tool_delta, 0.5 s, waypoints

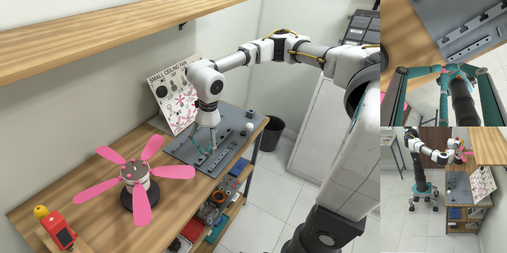R 58 623 640, 0 100 0, 99 0 -10, 8, tips 0 -10 199, 9 5 199, -9 5 199. Base. Camera 1544, 0 61 79, 100 0 0

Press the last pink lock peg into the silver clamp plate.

R432403425499499602492t500510497i486492494m514492494 B500500500
